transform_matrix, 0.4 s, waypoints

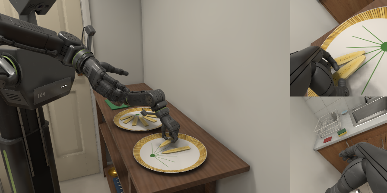R 533 -127 1205, 73 53 -43, 47 -85 -25, 81, tips 13 -10 103, 18 89 104, 3 90 105, -11 90 102, -24 88 86. L 542 201 847, 0 0 -100, -93 37 0, 11, tips 14 -22 91, 15 -54 92, 5 -38 54, -8 -35 48, -18 -35 44. Base. Camera 851 -660 1379, -41 85 -33, 90 43 -3
right matrix: 0.499 0.467 0.730 0.533 0.021 -0.849 0.528 -0.127 0.866 -0.248 -0.434 1.205; gripper: 0.081; thumb: 0.013 -0.010 0.103; index: 0.018 0.089 0.104; middle: 0.003 0.090 0.105; ring: -0.011 0.090 0.102; little: -0.024 0.088 0.086
left matrix: -0.374 -0.927 0.000 0.542 -0.927 0.374 0.003 0.201 -0.003 0.002 -1.000 0.847; gripper: 0.011; thumb: 0.014 -0.022 0.091; index: 0.015 -0.054 0.092; middle: 0.005 -0.038 0.054; ring: -0.008 -0.035 0.048; little: -0.018 -0.035 0.044
base: 0.000 0.000 0.000

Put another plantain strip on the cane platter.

right matrix: 0.498 0.467 0.730 0.533 0.021 -0.849 0.528 -0.127 0.867 -0.248 -0.433 1.205
left matrix: -0.386 -0.923 0.005 0.543 -0.923 0.386 -0.002 0.197 0.000 -0.005 -1.000 0.825; gripper: 0.000; thumb: 0.014 -0.025 0.090; index: 0.015 -0.048 0.090; ring: -0.008 -0.034 0.048
